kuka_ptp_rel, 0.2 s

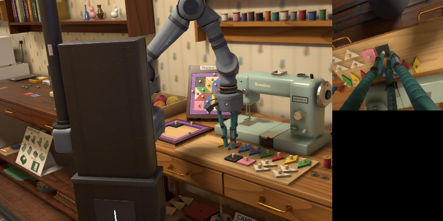R joints 1 81 35 126 -5 23 -84, 260 -305 826, 1 0 -100, 9 100 0, 22. Torso joints 735. Base. Camera -1140 -462 1376, 93 26 -28, 25 -97 -8

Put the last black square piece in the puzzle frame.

PTP_REL {A1 1.31, A2 0.26, A3 1.51, A4 -0.95, A5 0.28, A6 -0.64, A7 -1.53}
